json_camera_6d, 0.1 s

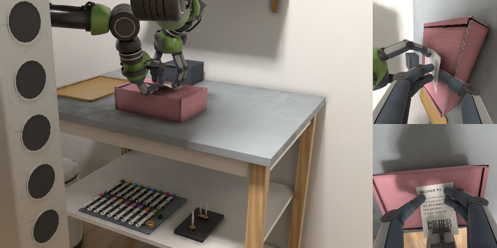R -53 -131 1319, 0 93 36, 86 18 -47, 35, tips 0 -27 146, 12 25 146, -12 26 146. L -87 -119 1246, 37 28 89, -27 94 -19, 5, tips 0 12 145, 12 -10 146, -12 -9 146. Base. Camera 1170, 2 -94 -34
{"right": {"position": [-0.053, -0.131, 1.319], "rotation": [0.504, -0.311, 0.805, 0.863, 0.182, -0.471], "gripper": 0.035, "thumb": [0.000, -0.027, 0.146], "index": [0.012, 0.025, 0.146], "middle": [-0.012, 0.026, 0.146]}, "left": {"position": [-0.087, -0.119, 1.246], "rotation": [0.890, 0.168, -0.424, -0.268, 0.945, -0.188], "gripper": 0.005, "thumb": [0.000, 0.012, 0.145], "index": [0.012, -0.010, 0.146], "middle": [-0.012, -0.009, 0.146]}, "base": [0.000, 0.000, 0.000]}

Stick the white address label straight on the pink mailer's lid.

{"right": {"position": [-0.054, -0.123, 1.321], "rotation": [0.504, -0.312, 0.805, 0.864, 0.182, -0.470], "gripper": 0.035, "thumb": [0.000, -0.026, 0.145], "index": [0.012, 0.026, 0.146], "middle": [-0.012, 0.026, 0.146]}, "left": {"position": [-0.087, -0.119, 1.247], "rotation": [0.890, 0.167, -0.424, -0.267, 0.945, -0.189], "gripper": 0.016, "thumb": [0.000, 0.019, 0.145], "index": [0.012, -0.015, 0.146], "middle": [-0.012, -0.015, 0.146]}, "base": [0.000, 0.000, 0.000]}
